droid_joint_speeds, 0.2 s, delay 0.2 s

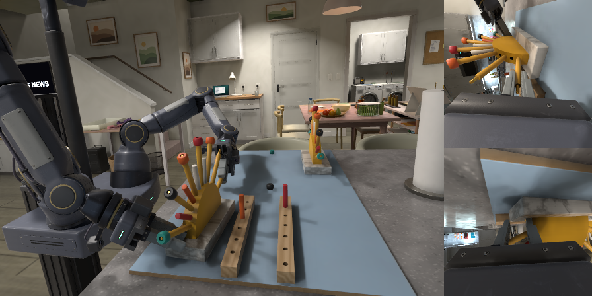R joints 34 15 -2 132 110 34 -163, 449 -303 55, 80 27 -54, -31 95 1, 30. L joints 34 58 54 106 22 24 -19, 477 -40 89, 12 -94 -30, 2 31 -95, 11. Torso joints 529. Base. Camera 669 -749 361, -25 94 -25, 97 24 -7

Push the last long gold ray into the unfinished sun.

[0.00, 0.00, 0.00, 0.00, 0.00, 0.00, 0.00, 0.72, 0.01, -0.03, 0.00, -0.01, -0.01, 0.08, 0.01, 0.73, 0.000, 0.000, 0.000, 0.00]
